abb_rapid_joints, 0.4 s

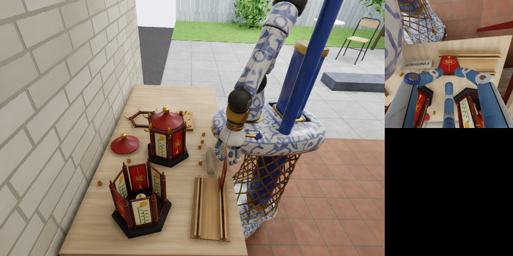R joints -99 18 -45 135 22 34 -9, 228 264 186, 0 0 -100, 69 72 0, 28, tips 0 -22 147, 19 11 147, -19 11 147. Torso joints 592. Base. Camera 485 822 765, -16 -79 -60, -99 17 4
MoveAbsJ [-98.6,17.5,-44.8,135.1,21.6,34.3,-9.1], vmax, fine, tool0;
g_MoveTo 27.6;
Set_thumb [0.0,-21.9,146.7];
Set_index [19.1,10.6,146.7];
Set_middle [-18.6,11.1,146.8];
Set_torso [592.4];
Set_base [0.0,0.0,0.0];

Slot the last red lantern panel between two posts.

MoveAbsJ [-93.6,21.8,-39.7,135.8,27.5,30.1,-14.4], vmax, fine, tool0;
g_MoveTo 27.1;
Set_thumb [0.0,-21.4,147.2];
Set_index [19.3,10.5,146.7];
Set_middle [-18.5,10.5,147.0];
Set_base [0.2,0.1,0.0];
